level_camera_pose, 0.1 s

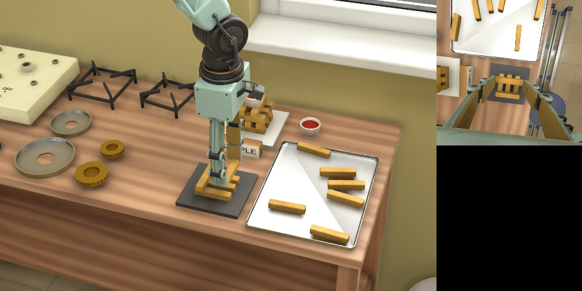R -26 1041 1249, 0 100 -1, -36 0 -93, 83. Base. Camera 1131, -3 62 78, 100 4 0
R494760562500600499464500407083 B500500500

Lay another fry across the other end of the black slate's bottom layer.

R494760562500600500465500406082
